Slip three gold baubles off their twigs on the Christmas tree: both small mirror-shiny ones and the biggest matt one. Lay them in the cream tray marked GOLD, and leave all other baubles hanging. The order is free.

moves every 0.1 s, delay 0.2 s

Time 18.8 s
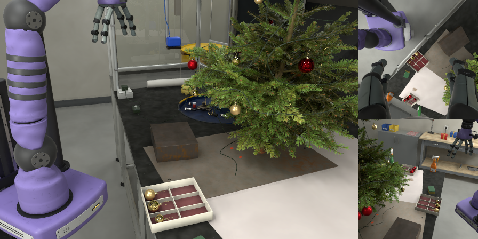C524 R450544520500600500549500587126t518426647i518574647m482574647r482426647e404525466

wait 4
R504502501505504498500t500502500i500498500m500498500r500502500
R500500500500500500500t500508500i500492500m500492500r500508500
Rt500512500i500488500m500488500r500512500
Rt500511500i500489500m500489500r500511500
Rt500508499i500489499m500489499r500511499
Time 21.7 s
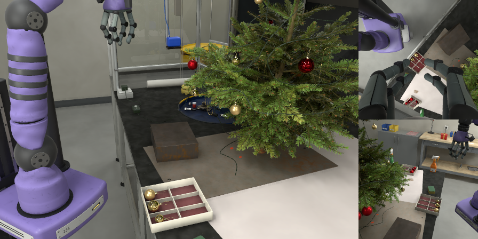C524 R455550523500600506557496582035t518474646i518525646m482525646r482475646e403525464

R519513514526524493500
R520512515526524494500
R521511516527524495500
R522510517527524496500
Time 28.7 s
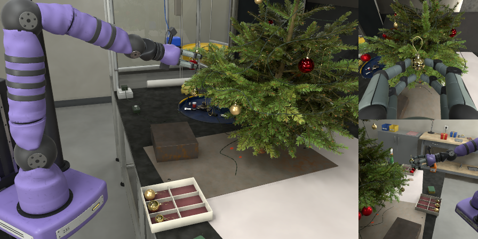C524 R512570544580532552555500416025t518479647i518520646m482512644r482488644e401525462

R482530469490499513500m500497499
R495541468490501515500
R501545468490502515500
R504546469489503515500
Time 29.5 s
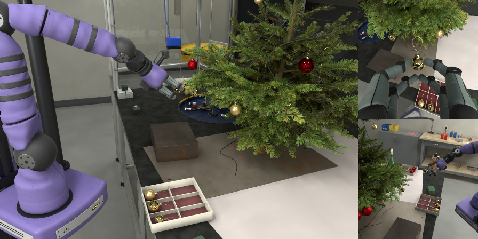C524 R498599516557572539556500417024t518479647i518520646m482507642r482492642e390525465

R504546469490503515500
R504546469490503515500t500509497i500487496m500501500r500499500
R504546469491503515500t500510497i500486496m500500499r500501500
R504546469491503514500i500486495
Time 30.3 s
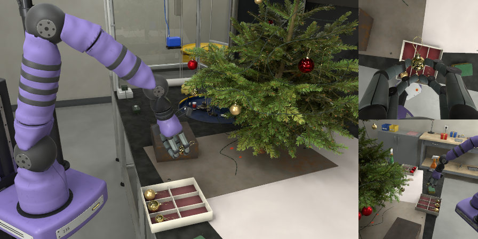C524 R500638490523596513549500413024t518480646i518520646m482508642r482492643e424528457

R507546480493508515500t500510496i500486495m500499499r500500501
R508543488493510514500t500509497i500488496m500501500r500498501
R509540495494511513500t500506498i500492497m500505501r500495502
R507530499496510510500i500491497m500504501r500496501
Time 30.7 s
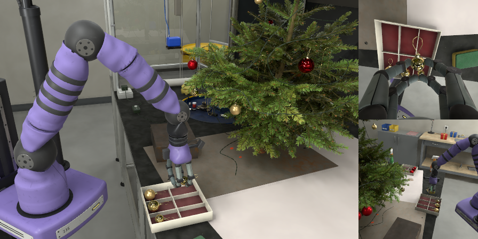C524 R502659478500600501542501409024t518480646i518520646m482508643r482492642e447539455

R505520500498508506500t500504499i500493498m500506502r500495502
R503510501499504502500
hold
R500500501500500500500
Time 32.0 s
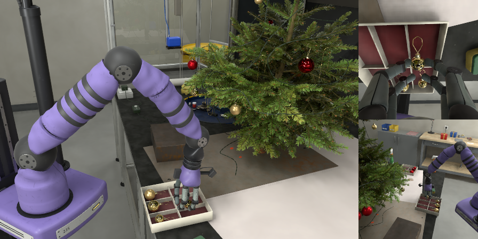C524 R505678477483598496527500404025t518479647i518520646m482514645r482486645e465554459

R500500500
hold
Rt500504499i500495499
R500500500t500501500i500498500
R500501500t500499500i500501500
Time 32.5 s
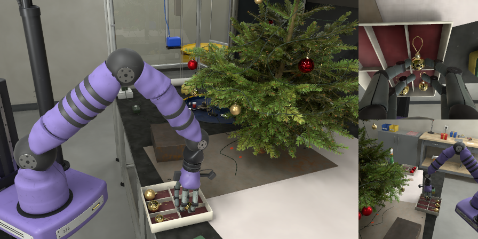C524 R505680478483599496527500404025t518479647i518520646m482514645r482486645e466555459

Rt500499500i500501500m500502500r500498500
Rt500498500i500502500m500503500r500497500
Rt500497500i500502500m500504500r500496500
Rt500494500i500505500m500508501r500492501
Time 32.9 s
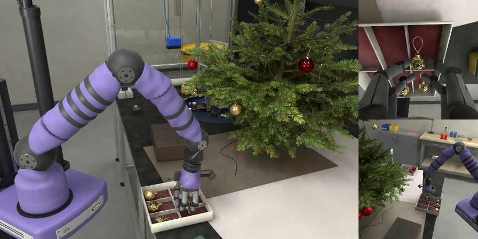C524 R505681478483599496527500404028t518478647i518522647m482515645r482486645e466555459

Rt500496500m500509501r500491501
Rm500508501r500492501
Rm500505501r500494501
Rm500503501
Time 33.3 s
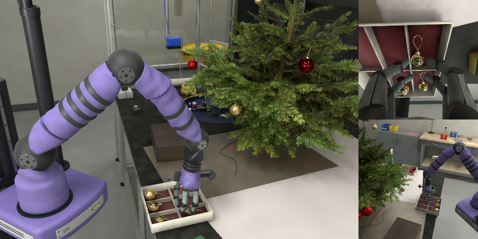C524 R505681478483599496527500404037t518473647i518526647m482522645r482479646e466555459

R499498500
R497489499500499498500
R496477500501497496500
R494466504502495493500
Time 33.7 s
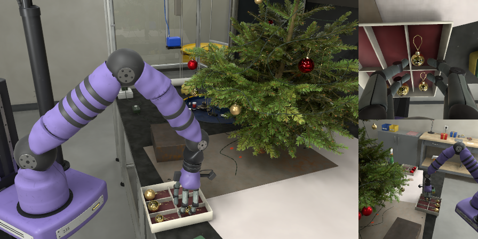C524 R505680478484599496527500404039t518472647i518527647m482527646r482473646e465553459

R492462511503494490500
R491464526505492486500
R491468538507490483500
R491471545508489482500
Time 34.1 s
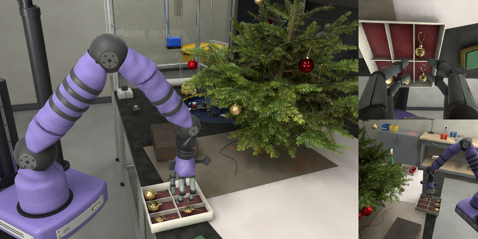C524 R502665481497600499534500406039t518472647i518527647m482527647r482473646e450540460

R491473548509489482500
R492475549510489483500
R492475548511489483500
R492475547512489483500
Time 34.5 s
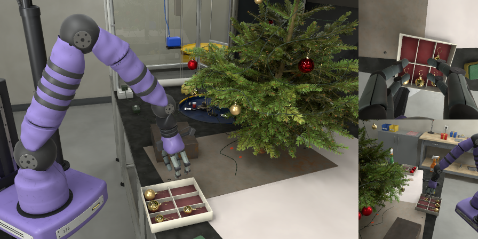C524 R500654499521597511548499412039t518472647i518527647m482527647r482473646e437533463

R492475548513489483500
R493476548513489484500
R493476548514489485500
R493476548515489485500
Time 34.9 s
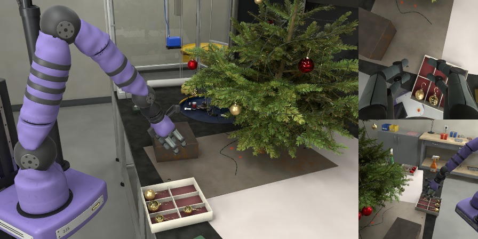C524 R497643521541585532562500421039t518472647i518527647m482527647r482473646e425529466

R494476547516490485500e498501510
R497475546517493484500
R500474543519498483500
R506475532518505483500
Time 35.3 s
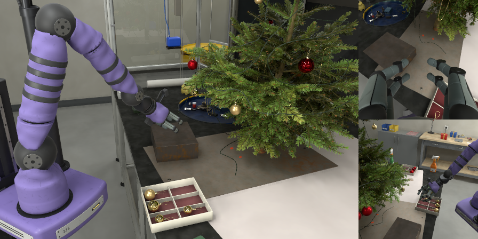C524 R494630546553561559575500433039t518472647i518527647m482527647r482473646e422529471

R510477521517511484500
R512481512514515485500
R514486506511516487500
R511490503507513490500
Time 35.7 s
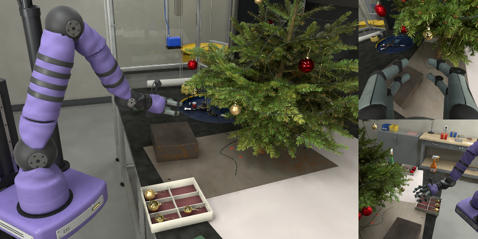C524 R497619558567533566570500428039t518472647i518527647m482527647r482473646e426531477

R506494501504509494500
R503496500503504497500
R501499500501501499500
hold
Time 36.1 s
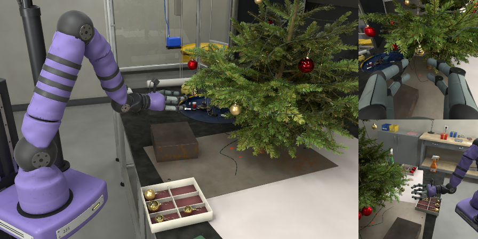C524 R502614559583515554554500416039t518472647i518527647m482527647r482473646e430535486

hold
R508499505
R515498509
R518499510
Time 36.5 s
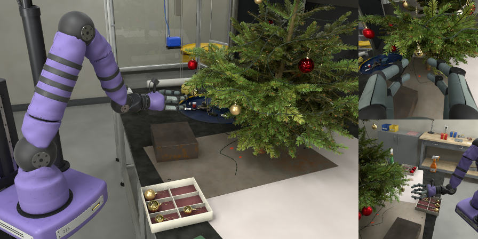C524 R502614560583514553554500416039t518472647i518527647m482527647r482473646e431535486

R517500510
R517500510
R515502509
R513502508
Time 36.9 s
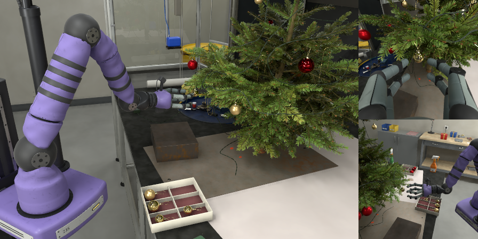C524 R509613564583514553554500416039t518472647i518527647m482527647r482473646e434537488

R510501507
R506500504
Ri500502500
hold
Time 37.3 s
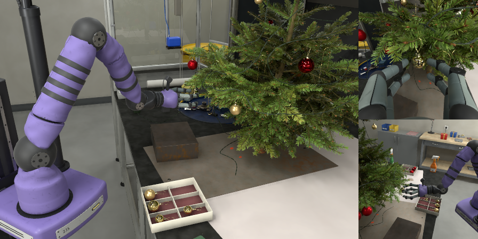C524 R514614567584514553554500416037t518472647i518526646m482527647r482473646e437539490

R505502501i500503501
Ri500504501
hold
Ri500504501
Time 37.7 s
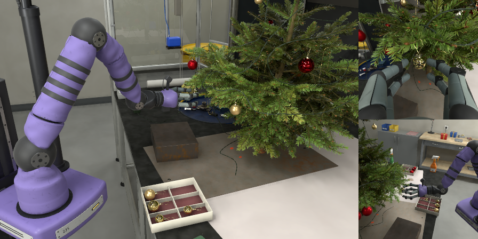C524 R514614567584513552553499415037t518472647i518525646m482527647r482473646e437540490

Ri500505501
hold
Ri500504502
R505501501t500506500i500497501m500495500r500505500
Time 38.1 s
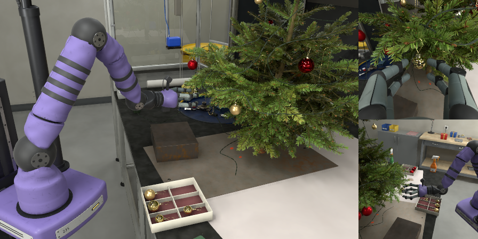C524 R514614567584513552553499415038t518472647i518527646m482527647r482473646e437540490

R506501500t500511499i500490500m500490500r500510500
R507501500t500503499i500497499m500496499r500504499
Rt500506498i500492498m500490498r500509498
R506501501t500510497i500489497m500487496r500512496
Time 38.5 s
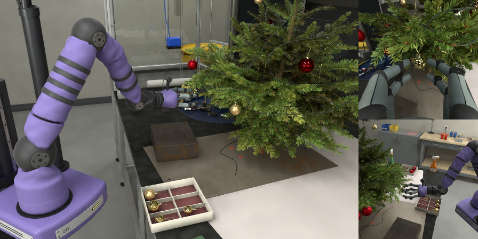C524 R514614567584513552553499415030t518477647i518523646m482523647r482476647e437540490

Rt500511497i500490498r500512496
hold
Rt500511497r500504499
Ri500491497
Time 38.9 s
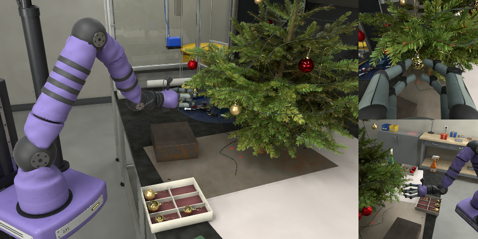C524 R515614567584513552553499415022t518480646i518518645m482511644r482488643e437540490

hold
hold
hold
hold
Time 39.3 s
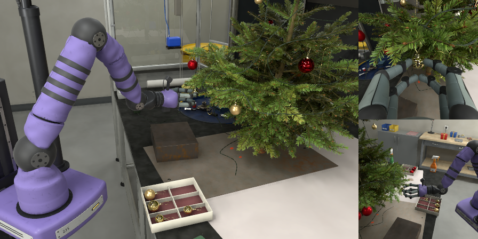C524 R515614567584513552553499415022t518481647i518518645m482508643r482492642e437540490

hold
hold
R504501502500502501500t500506498i500494499
R503501502500505501500t500501500i500499500
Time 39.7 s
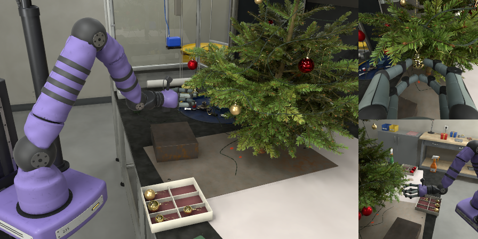C524 R515614567584513552553499415022t518481647i518518645m482508643r482492642e437540490

R500501503500506501500t500499500i500501500m500501500r500499500
R498501502500507501500t500498500i500501499m500502500r500498500
R498501502500507501500t500498499i500502499m500503500r500497500
R498500502500505500500t500497500i500502500m500504501r500496501
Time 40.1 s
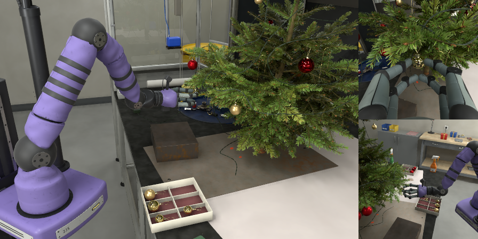C524 R515614567588514545546500411025t518479647i518520646m482508643r482492642e436540493

R501501501500504500500t500493500i500508501m500512502r500488502
R503502502t500495500m500514503r500486503
R503501502500501500500i500505501m500513503r500487503
Rm500509502r500491502
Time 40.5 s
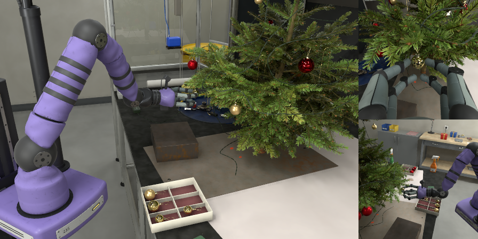C524 R515615568591514539539500408031t518476647i518523646m482513643r482487643e436541495

hold
Rr500497501
Rm500502500
hold
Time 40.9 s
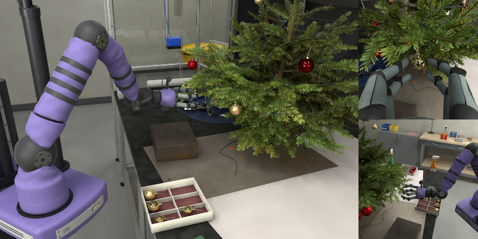C524 R516615568591514538538500408039t518473647i518528646m482526646r482474646e437542496

Rt500503500i500498500m500498500r500502500
Rt500508500i500492500m500491500r500508500
Rt500503500i500498500m500498500r500502500
Rt500504499i500493499m500494499r500507499
Rt500502500i500498500m500499500r500502500
Rt500505500i500496500m500496500r500505500
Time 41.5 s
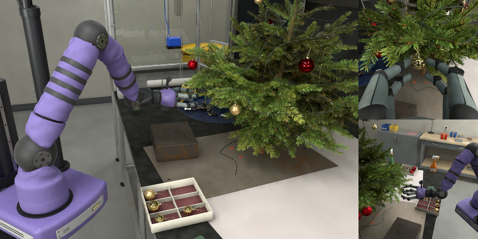C524 R516615568591514538538500408029t518478647i518523646m482522646r482477647e437542496

Rt500499500i500501500r500504500
Rm500496500r500504500
R500500500t500503499i500495499m500498499r500503499
Rt500508498i500490497m500493497r500507497
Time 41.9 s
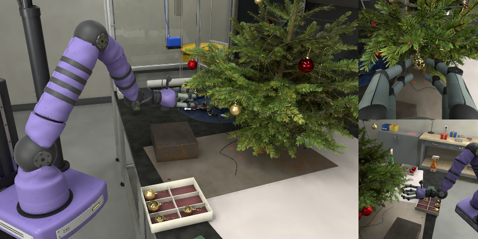C524 R516615568591514538538500408027t518479647i518523647m482520646r482481646e437542496

Rt500512497i500485496m500489496r500511496
hold
Ri500485495
hold
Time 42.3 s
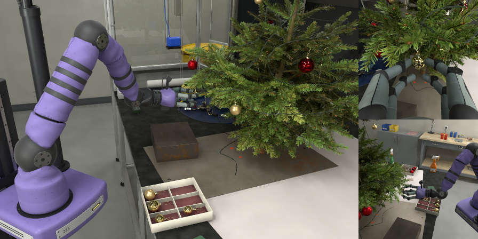C524 R516615568591514538538500408025t518480646i518521646m482511643r482490644e437542496

Rm500499500
hold
hold
R494494499
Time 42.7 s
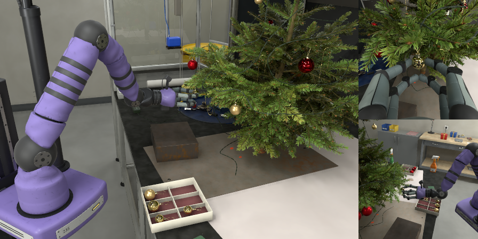C524 R516615568591514538538500408025t518480646i518521646m482508643r482493643e437542496

R488490498500498500500
R481491496500495500500
R477495495500494500500
R475498495500492500500
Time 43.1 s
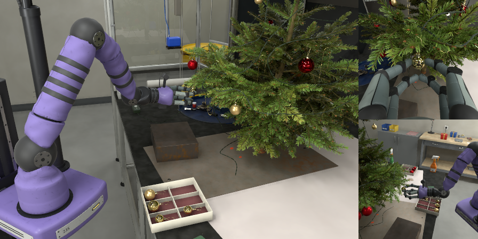C524 R511612567590514541542500409025t518480647i518521646m482508643r482493643e433539493

R474499495500490501500
R475498493498487503500
R477498491496484505500
R477502486493482509500
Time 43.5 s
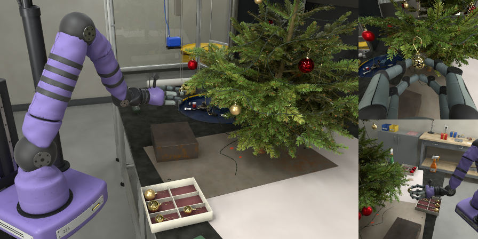C524 R499611565582516554555500416025t518480647i518521646m482508643r482493643e428534486

R478507480490483512500
R486516471486490515500
R497525464483499518500
R503529462482504519500
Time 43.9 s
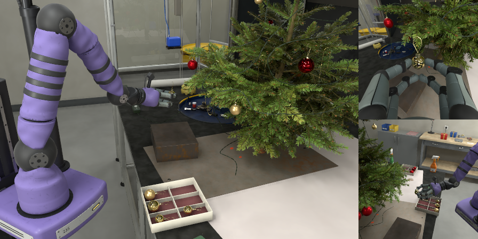C524 R490616557564538567572500431025t518480647i518521646m482508643r482493643e418528473

R504529461482505519500
R504529461482505519500
R504530461482506520500
R504531461483506520500
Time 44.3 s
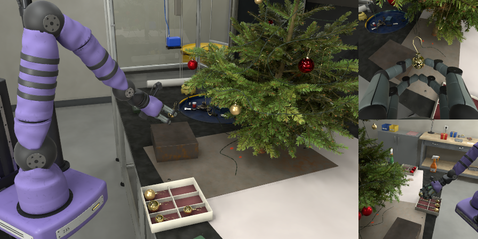C524 R491628541555567551568500427025t518480647i518521646m482508643r482493643e415527469

R505530461483505520500
R506531460483506521500
R505531462484506521500
R505532463485507520500
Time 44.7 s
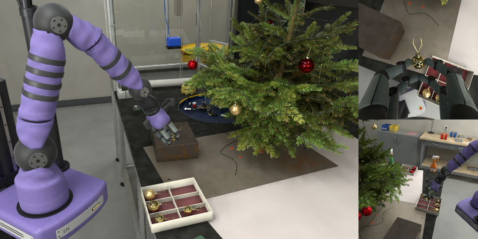C524 R493644521530593523560500420025t518480647i518521646m482508643r482493643e423529473

R506532466486508520500
R507532475489510518500
R507531485491512515500
R507530493493514512500
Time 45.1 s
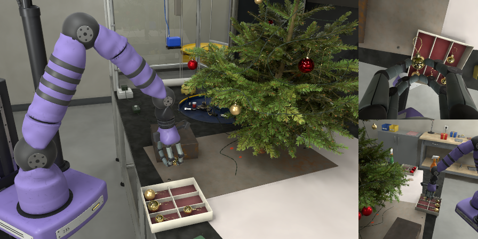C524 R495658506502600502550501413025t518480647i518521646m482508643r482493643e440537479

R508529499495515510500
R506523501497513507500
R504515501499509505500
R501507501
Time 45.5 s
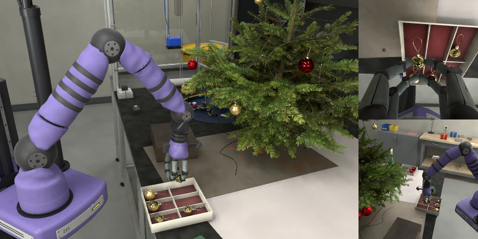C524 R497671504486599495530500405025t518480647i518521646m482508643r482493643e453548486

R500502500500501500500
hold
R500499500500500500500
hold
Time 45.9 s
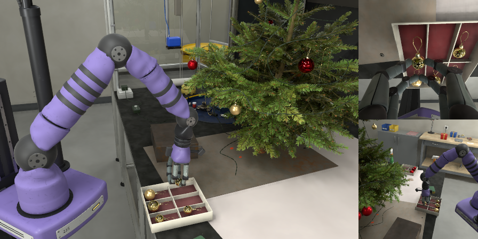C524 R497672504484599495527500404025t518480647i518521646m482508643r482493643e455550486

hold
R500508500e506504498
R501516500
R501517499
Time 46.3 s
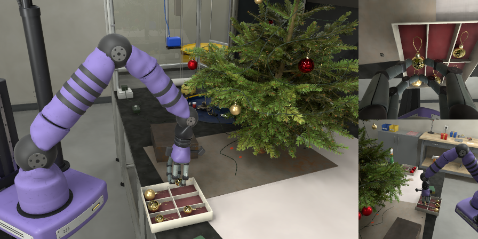C524 R498673505484599495527500404025t518480647i518521646m482508643r482493643e455550486

R500514500
R500508500
hold
hold
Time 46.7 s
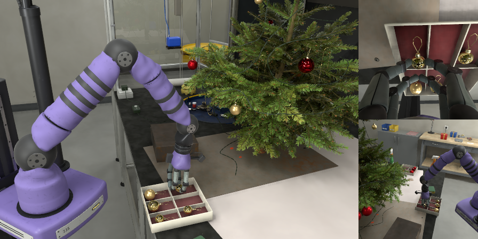C524 R498680504483598495527500404025t518480647i518521646m482508643r482493643e459554487

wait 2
R500501500t500508498i500490497
Rt500503499i500496499r500501500
R500501500t500499500i500501500m500501500r500499500
Rt500499500i500501500m500502500r500498500
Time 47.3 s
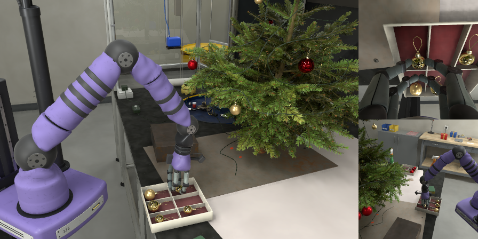C524 R498680504483599495527500404025t518480647i518521646m482508643r482493643e460554487

Rt500498500i500502500m500503500r500497500
Rt500498500i500502500m500503500r500497500
Rt500494499i500506499m500509501r500491501
Rt500494500i500506500m500514503r500486503
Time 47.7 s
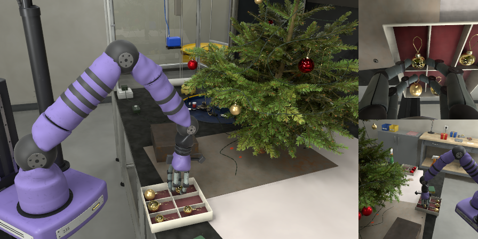C524 R498680504483599495527500404030t518478647i518524647m482510643r482491643e460554487

Rt500496500i500503500m500514503r500486503
Rr500489502
R499498500t500499500i500501500m500507501r500492501
R497488499500499498500t500495500i500504500m500508501r500491501
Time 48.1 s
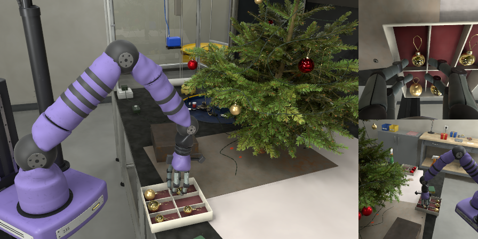C524 R498680504483599495527500404040t518472647i518528646m482524646r482477646e460554487

R496475499501497496500m500507501
R497464499503494492500
R500459500504492488500
R506461503506489483500
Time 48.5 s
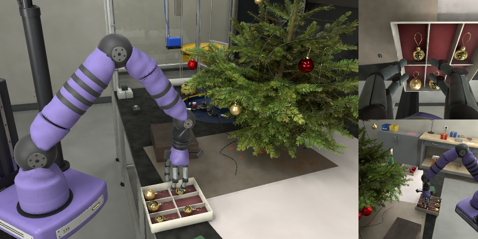C524 R497671504491600497531500405048t518468647i518531646m482531647r482469647e452546484

R513466506507487480500
R517470506507486478500
R519472507506486477500
R519472507506487477500
